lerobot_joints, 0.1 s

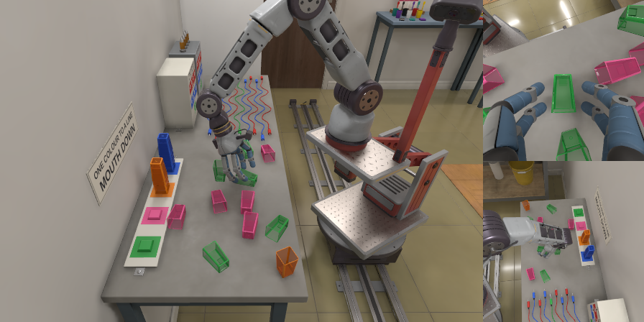R joints 9 35 106 21 60 -62, 763 2 45, -27 35 -90, 77 64 2, 57, tips 19 -37 146, 18 37 147, -18 37 147, -18 -37 147. Torso joints 382. Base. Camera 1152 667 680, -39 -69 -61, -87 50 0
{"j1.pos": 9.1, "j2.pos": 34.9, "j3.pos": 105.9, "j4.pos": 20.5, "j5.pos": 60.5, "j6.pos": -62.4, "grip.pos": 45, "thumb_x.pos": 18.6, "thumb_y.pos": -36.7, "thumb_z.pos": 146.4, "index_x.pos": 18.4, "index_y.pos": 36.5, "index_z.pos": 146.7, "middle_x.pos": -18.4, "middle_y.pos": 36.8, "middle_z.pos": 146.7, "ring_x.pos": -18.4, "ring_y.pos": -36.8, "ring_z.pos": 146.8, "t1.pos": 381.8, "forward.pos": 0.0, "left.pos": 0.0, "turn_left.pos": 0.0}

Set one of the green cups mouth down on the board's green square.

{"j1.pos": 4.6, "j2.pos": 27.8, "j3.pos": 112.7, "j4.pos": 13.0, "j5.pos": 49.1, "j6.pos": -53.7, "grip.pos": 46, "thumb_x.pos": 18.6, "thumb_y.pos": -37.0, "thumb_z.pos": 146.4, "index_x.pos": 18.4, "index_y.pos": 37.0, "index_z.pos": 146.7, "middle_x.pos": -18.4, "middle_y.pos": 36.9, "middle_z.pos": 146.7, "ring_x.pos": -18.4, "ring_y.pos": -36.9, "ring_z.pos": 146.8, "t1.pos": 381.8, "forward.pos": 0.1, "left.pos": 0.0, "turn_left.pos": 0.0}
